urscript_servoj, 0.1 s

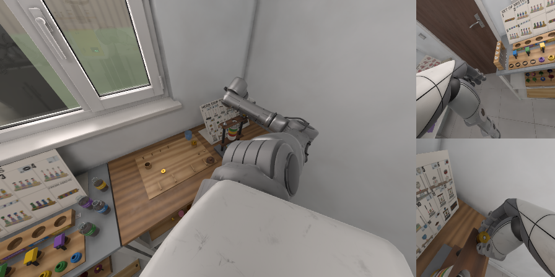R joints -33 59 38 103 31 -106 99, 176 -837 279, 0 0 -100, -53 -85 0, 20, tips 15 32 134, 27 66 136, 7 68 135, -11 47 60. L joints -3 56 28 134 61 -96 22, 451 509 373, 0 0 -100, -100 0 0, 104, tips 9 10 133, 25 -112 135, 6 -113 135, -11 -113 131. Torso joints 811. Base. Head -66 44. Camera 85 -77 774, 29 -66 -70, -91 -40 0
servoj([-0.5836, 1.0335, 0.6607, 1.7931, 0.5348, -1.8447, 1.7211]) # right
rq_move(207) # right
set_thumb([0.015, 0.032, 0.134]) # right
set_index([0.027, 0.066, 0.136]) # right
set_middle([0.007, 0.068, 0.135]) # right
set_ring([-0.011, 0.047, 0.060]) # right
servoj([-0.0533, 0.9754, 0.4943, 2.3418, 1.0594, -1.6763, 0.3848]) # left
rq_move(0) # left
set_thumb([0.009, 0.010, 0.133]) # left
set_index([0.025, -0.112, 0.135]) # left
set_middle([0.006, -0.113, 0.135]) # left
set_ring([-0.011, -0.113, 0.131]) # left
set_torso([0.811])
set_base([0.000, 0.000, 0.0000])
set_head([-1.1545, 0.7689])

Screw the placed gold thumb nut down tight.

servoj([-0.5811, 1.0342, 0.6613, 1.7929, 0.5355, -1.8537, 1.7262]) # right
rq_move(243) # right
set_thumb([0.015, 0.039, 0.133]) # right
set_index([0.026, 0.062, 0.135]) # right
set_middle([0.006, 0.063, 0.134]) # right
servoj([-0.0529, 0.9752, 0.4938, 2.3400, 1.0595, -1.6757, 0.3837]) # left
set_base([0.000, 0.000, 0.0004])
